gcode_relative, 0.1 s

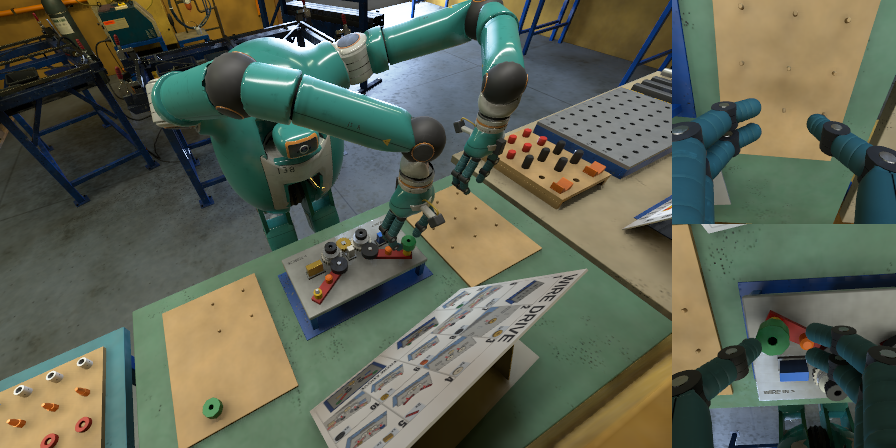R 488 99 139, 0 -1 -100, 0 -100 1, 36, tips 0 -27 145, 12 26 146, -12 26 146. L 436 325 151, 0 0 -100, -5 100 0, 37, tips 0 28 145, 12 -26 147, -12 -27 147. Base. Camera 809 -193 650, -62 26 -74, 46 89 -7

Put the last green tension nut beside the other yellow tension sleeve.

T1 G91 G1 X4.0 Y-22.0 Z1.4 A-0.1 B0.0 C5.4 S39.7
T2 G91 G1 X5.1 Y-22.4 Z-0.7 A0.0 B0.0 C0.0 S37.3
